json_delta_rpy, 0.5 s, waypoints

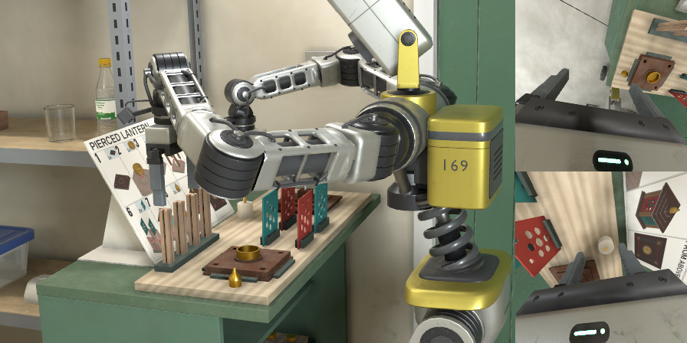R 498 -217 966, 0 1 -100, 100 7 0, 61. L 370 310 1080, 0 0 -100, 1 -100 0, 110. Base. Camera -365 1546 1440, 41 -88 -23, -91 -42 -4

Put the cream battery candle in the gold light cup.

{"right": {"position": {"x": 9.4, "y": -18.2, "z": -22.7}, "rotation": {"roll": -0.3, "pitch": -0.2, "yaw": -0.1}}, "left": {"position": {"x": 0.2, "y": 0.1, "z": -0.3}}, "base": {"forward": -0.1, "left": 0.0, "turn_left": 0.0}}
